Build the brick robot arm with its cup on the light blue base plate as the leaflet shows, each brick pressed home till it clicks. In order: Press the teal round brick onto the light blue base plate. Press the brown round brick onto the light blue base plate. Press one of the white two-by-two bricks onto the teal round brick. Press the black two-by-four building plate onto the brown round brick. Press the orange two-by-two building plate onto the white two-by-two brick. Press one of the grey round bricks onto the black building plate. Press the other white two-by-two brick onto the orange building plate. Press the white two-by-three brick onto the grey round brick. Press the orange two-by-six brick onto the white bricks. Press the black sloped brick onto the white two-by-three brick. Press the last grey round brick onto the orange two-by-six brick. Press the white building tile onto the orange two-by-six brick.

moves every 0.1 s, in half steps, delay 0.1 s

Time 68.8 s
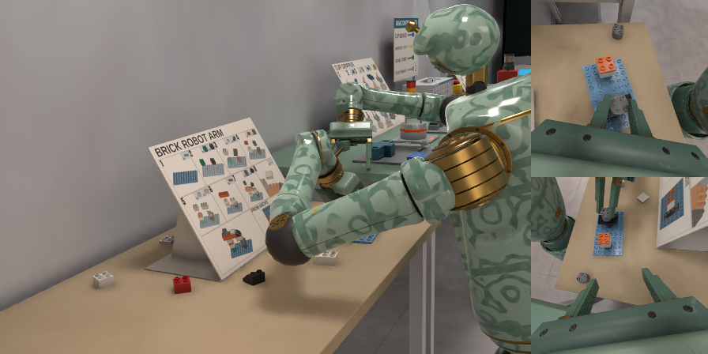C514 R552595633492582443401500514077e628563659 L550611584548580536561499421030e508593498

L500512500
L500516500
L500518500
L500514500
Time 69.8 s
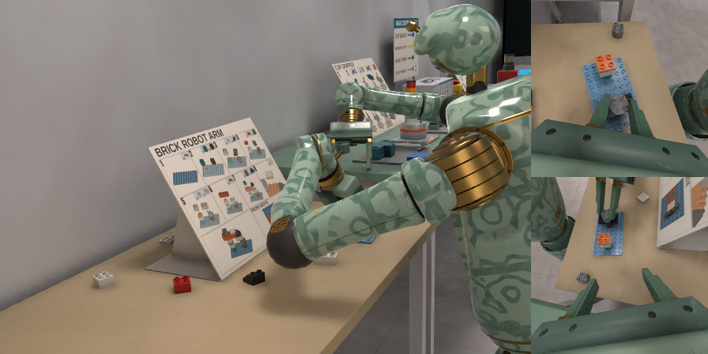C514 R552595633492582443401500514077e628563659 L550613584548580537561500421045e508594497

hold
L500494498
L500478496
L497460490500498500500
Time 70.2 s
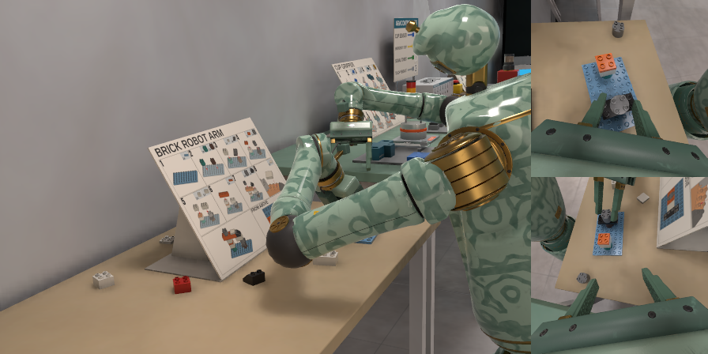C514 R552595633492582443401500514077e628563659 L550612584548580536561500420045e508593498

L482462458500490500500e488496465
L466476424500480498509
L454486401500474498500
L449490392500472500500
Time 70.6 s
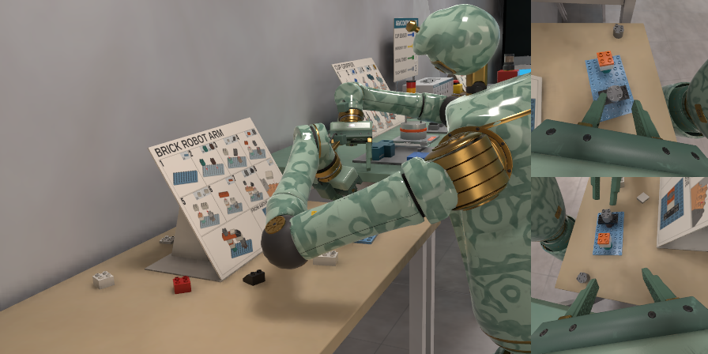C514 R552595633492582443401500514077e628563659 L545605573544580541568500427054e505593484

L445494390500470500500
L441496389500468500500
L435496391500468500500e524496364
L431496394500468498500
